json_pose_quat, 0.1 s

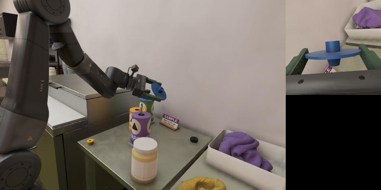R 594 -196 265, 51 -81 -28, -81 -36 -46, 97. Base. Camera -89 -456 438, 86 43 -26, 46 -89 4
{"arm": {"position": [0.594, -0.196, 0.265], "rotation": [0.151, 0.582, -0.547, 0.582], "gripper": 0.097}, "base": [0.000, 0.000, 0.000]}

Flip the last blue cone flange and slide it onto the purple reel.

{"arm": {"position": [0.580, -0.186, 0.269], "rotation": [0.215, 0.563, -0.510, 0.613], "gripper": 0.090}}
